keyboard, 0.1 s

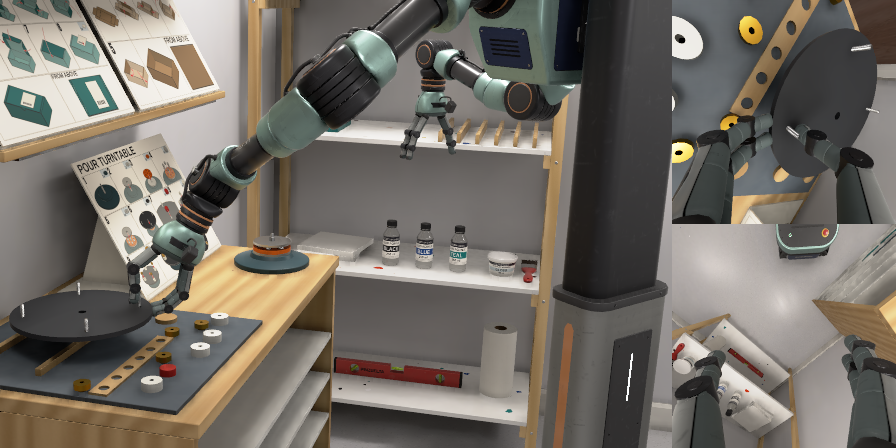R 242 368 2199, 0 100 0, -81 0 -58, 126, tips 0 -75 146, 12 74 147, -12 74 147. L -307 516 1455, -49 86 -17, -81 -51 -28, 23, tips 0 20 145, 12 -19 146, -12 -19 146. Base. Camera 595, 1 25 97, 100 -3 0

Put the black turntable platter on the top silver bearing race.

L> d18 r4 w7 e3 x15
